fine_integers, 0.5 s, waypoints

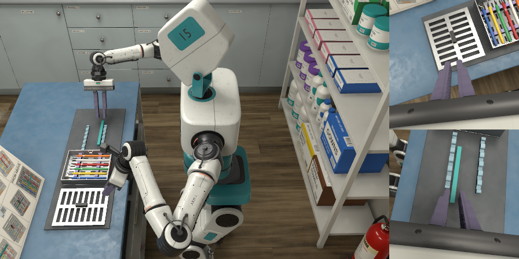R 519 -232 58, -2 50 -87, 100 3 0, 20. L 404 261 149, 46 -7 -88, -15 -99 0, 13. Base. Camera 114 1128 1299, -1 -72 -70, -100 0 2
51853,-23188,5803,-18952,-19539,-5067,1973,40412,26054,14942,30033,-2317,7469,1273,0,0,0

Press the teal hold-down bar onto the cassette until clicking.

51821,-22484,2642,-18952,-19538,-5073,1973,40434,26057,14934,30032,-2318,7466,1273,0,1,3
